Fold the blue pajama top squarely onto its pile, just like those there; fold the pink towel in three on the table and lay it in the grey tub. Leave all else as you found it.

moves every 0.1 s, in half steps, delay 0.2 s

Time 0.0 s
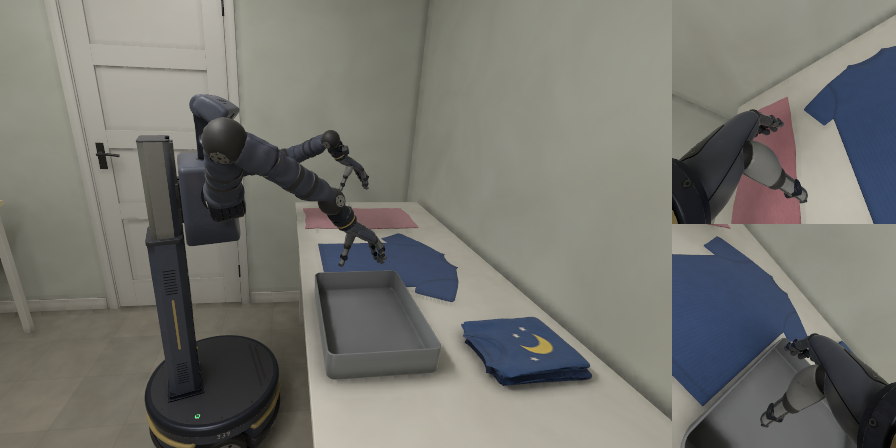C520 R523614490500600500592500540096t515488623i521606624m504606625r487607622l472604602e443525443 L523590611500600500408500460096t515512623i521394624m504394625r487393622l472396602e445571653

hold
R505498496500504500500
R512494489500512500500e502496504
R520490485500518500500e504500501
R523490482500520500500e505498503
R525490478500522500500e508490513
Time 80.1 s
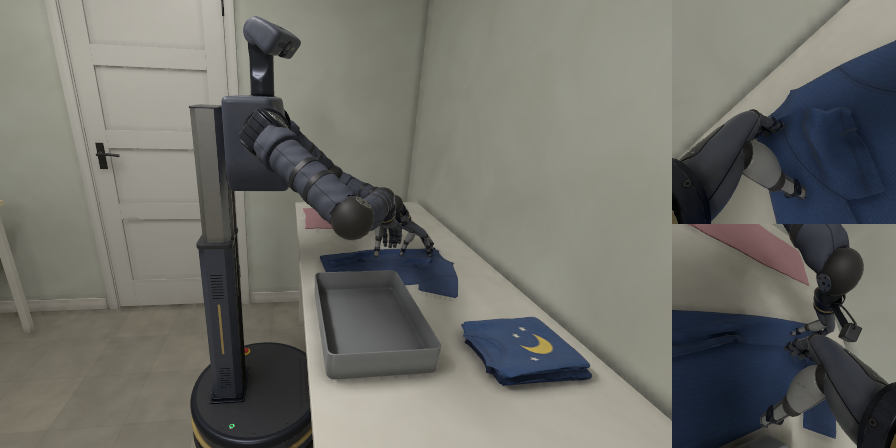C520 R549622526497600495545506589096t515488623i521606624m504606626r487607622l472604603e513561433 L584642566500600500401500490095t515509624i521400626m504398626r487397621l472398604e501581618

R579512482501512498500
R577514481501514498500 Li500495498
R571516482502514497500 Li500495497
R566518483502512497500 Li501494497
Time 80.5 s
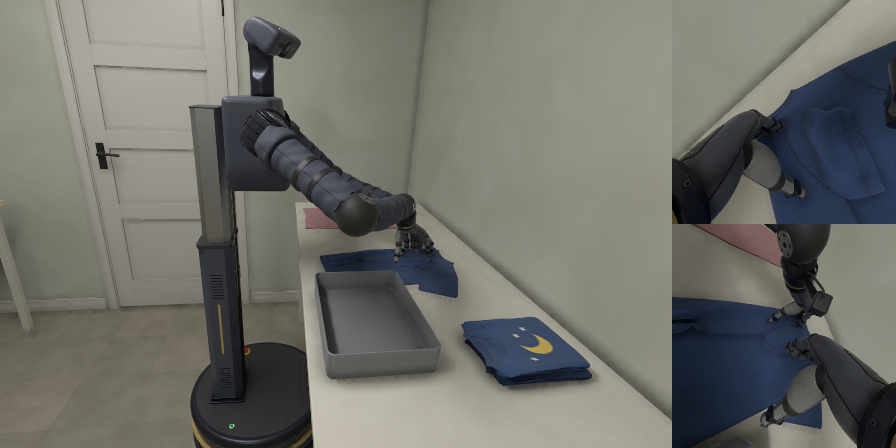C520 R566624522498600497553504585096t515488623i521606624m504606626r487607622l472604603e516561436 L584642565500600500401500490095t515509624i521400626m504398626r487397621l472398604e501581618

R559518485504512498500 Li501493497
R555520487501512498500 Li501492496
R548522490501510498500 Li500492496
R542522493501510498500 Li500493496
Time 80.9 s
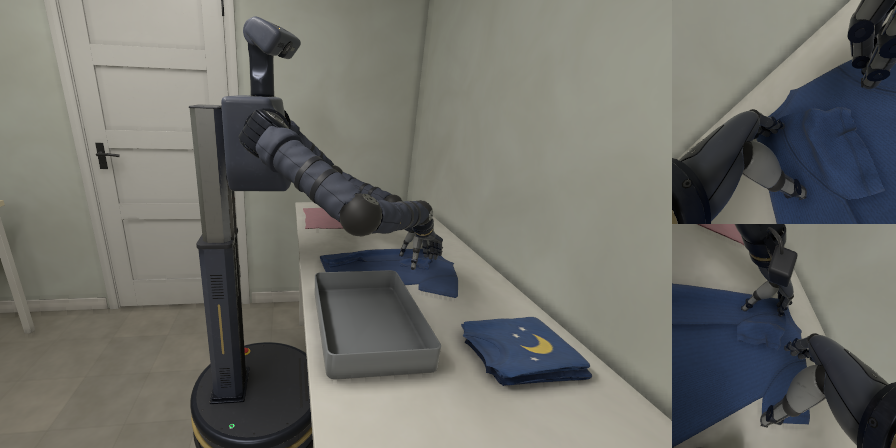C520 R580628518499600499561501579096t515488623i521606624m504606626r487607622l472604603e518562440 L584642565500600500401500490096t515509624i521398625m504398626r487397621l472398604e501581618

R533526494501508498500 Li500500499
R527534497501506498500 Li500503501m500500499
R521542498501504498500
R519546497498504499500e506512523
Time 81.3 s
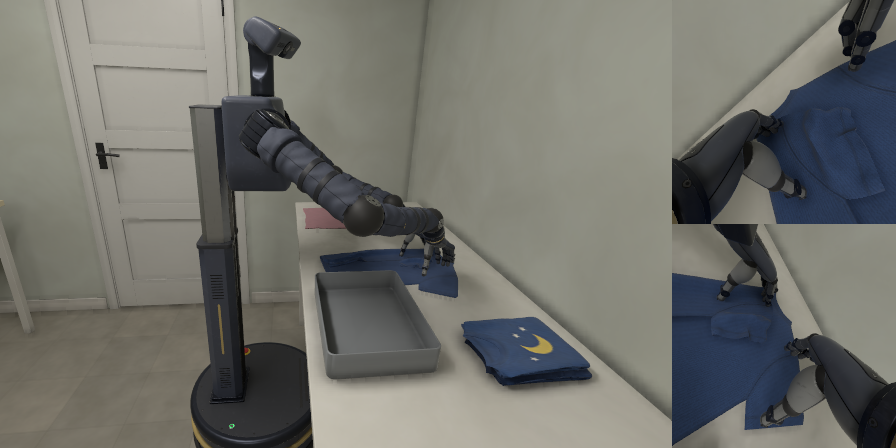C520 R588633517499600500566500575096t515488623i521606624m504606626r487607622l472604603e519565445 L584642566500600500401500490096t515509624i521397625m504398626r487397621l472398604e501581618

R513538499500504500500
R507518500
Lm500500501
Li500498499
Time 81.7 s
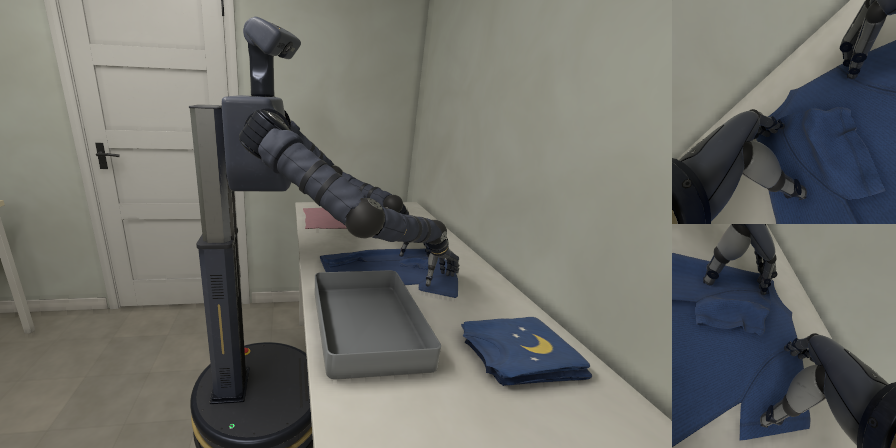C520 R592642517499600500568500573096t515488623i521606624m504606626r487607622l472604603e520567449 L584642566500600500401500490096t515509624i521399626m504398624r487397621l472398604e501581618

hold
R500502500
R500506500
R500508500 Li501496498
R500508500
